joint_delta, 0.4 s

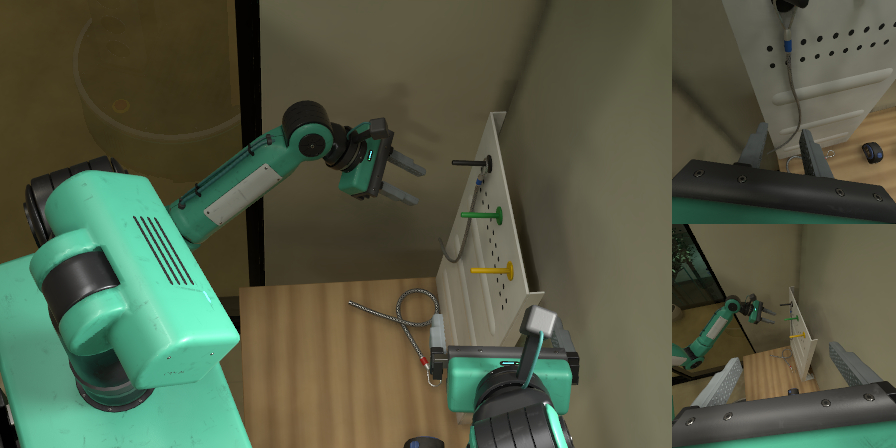R joints 76 38 -28 133 -88 90 22, 426 -92 800, 39 70 -59, 90 -42 9, 110. L joints 2 16 12 120 46 -74 138, 570 301 407, 73 -40 -56, -60 -77 -22, 40. Torso joints 875. Base. Camera 72 -373 1709, 24 44 -87, 92 -39 6

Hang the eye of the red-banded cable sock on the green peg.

R499500500499500500499500 L455533483400622484366500 B500500500
